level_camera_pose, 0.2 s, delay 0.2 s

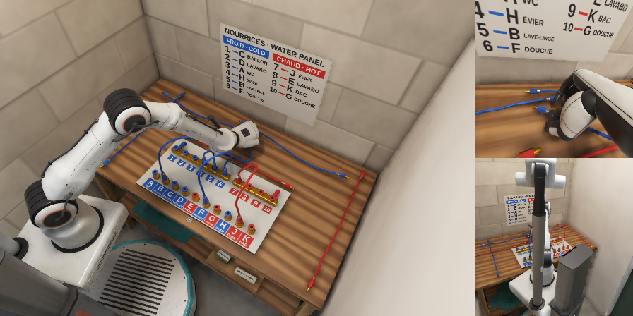R 18 1091 929, -10 89 45, 88 -13 46, 10, tips 24 44 155, 25 89 157, 9 62 105, -14 57 94, -30 56 84. Base. Camera 1124, 0 80 59, 100 0 0
R504773482490589545588487546010t500500500i500500500m500500500r500500500l500500500 B500500500

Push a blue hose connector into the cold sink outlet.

R502778487490588545588487546010t499500500r500500499
